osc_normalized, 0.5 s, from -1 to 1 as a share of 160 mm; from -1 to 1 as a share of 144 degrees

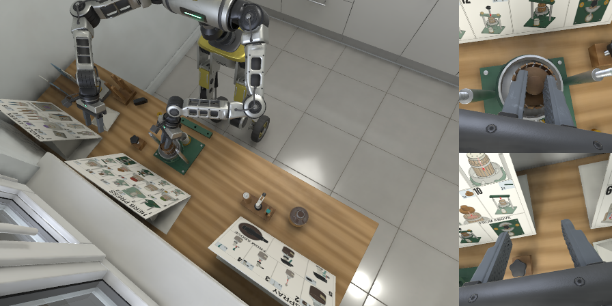R 630 -221 233, 57 0 -82, 0 -100 0, 62. L 539 48 148, 53 -23 -82, -40 -92 0, 21. Base. Camera 699 616 1128, -24 -29 -93, -51 85 -13

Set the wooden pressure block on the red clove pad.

[0.000, 0.000, 0.000, 0.000, 0.000, 0.000, -0.12, 0.007, -0.007, 0.000, 0.004, 0.002, 0.000, 0.39, 0.000, 0.000, 0.000]
